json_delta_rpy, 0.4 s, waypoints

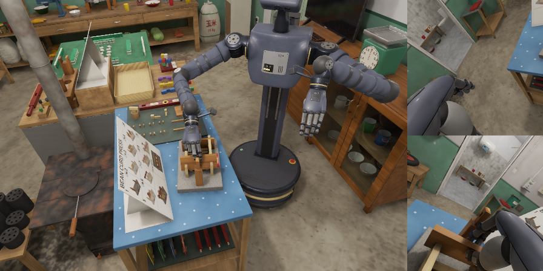R 674 -196 131, 30 21 -93, 87 34 36, 8, tips 15 34 125, 25 55 126, 6 57 125, -10 43 56, -22 42 51. L 520 200 297, 0 0 -100, -100 0 0, 96, tips 15 12 123, 21 -106 124, 4 -106 125, -13 -107 122, -28 -104 102. Base. Camera 1402 176 957, -68 -32 -65, -38 92 -5

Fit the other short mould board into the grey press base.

{"right": {"position": {"x": -1.8, "y": -1.3, "z": -3.3}, "rotation": {"roll": -1.5, "pitch": 2.9, "yaw": -0.1}, "grip": 0.00, "thumb": {"thumb_x": 2.8, "thumb_y": 14.3, "thumb_z": -4.2}, "index": {"index_x": -2.3, "index_y": -8.5, "index_z": -3.0}, "middle": {"middle_x": 0.4, "middle_y": -5.5, "middle_z": -2.3}, "ring": {"ring_x": 0.2, "ring_y": -0.1, "ring_z": 0.1}, "little": {"little_x": 0.7, "little_y": -0.8, "little_z": 0.7}}, "left": {"position": {"x": -0.1, "y": 0.1, "z": 0.0}}}
